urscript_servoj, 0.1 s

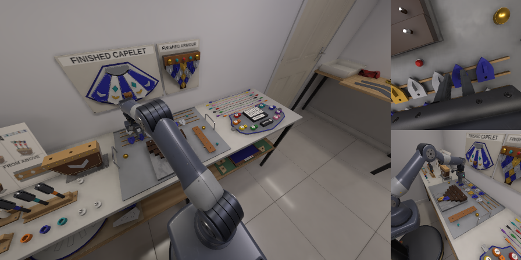R joints -14 62 44 0 75 14, 663 153 60, -1 0 -100, 1 100 0, 21. Torso joints 468. Base. Camera 13 116 675, 61 -33 -72, -48 -88 0
servoj([-0.2463, 1.0761, 0.7641, 0.0056, 1.3082, 0.2517])
rq_move(207)
set_torso([0.468])
set_base([0.000, 0.000, 0.0000])

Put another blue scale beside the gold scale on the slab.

servoj([-0.2512, 1.1033, 0.7220, 0.0064, 1.3159, 0.2558])
set_base([0.000, 0.000, -0.0001])
